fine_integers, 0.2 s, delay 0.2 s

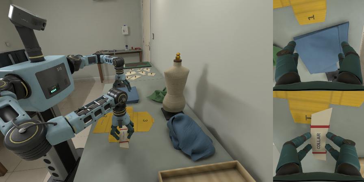R 504 -112 87, 1 0 -100, 97 24 1, 36, tips 19 -26 131, 19 27 131, -19 26 131, -19 -26 131. L 383 315 132, 0 0 -100, -100 0 0, 112, tips 19 66 131, 19 -66 131, -19 -66 131, -19 66 131. Base. Camera 676 -552 564, -18 87 -45, 98 17 -6
50353,-11199,8704,19339,24692,82,3645,1859,-2577,13051,1857,2688,13092,-1857,2619,13088,-1857,-2647,13093,38260,31507,13155,22183,-22241,-9,11170,1858,6607,13106,1857,-6608,13104,-1857,-6609,13104,-1857,6608,13105,0,0,0

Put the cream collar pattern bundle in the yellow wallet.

44818,-1212,8726,20036,24231,65,2194,1858,-1782,12847,1857,1268,12702,-1857,1347,12746,-1857,-1262,12750,38250,31525,13144,22180,-22240,1,11170,1858,6607,13106,1857,-6608,13104,-1857,-6608,13104,-1857,6608,13105,-2,6,1
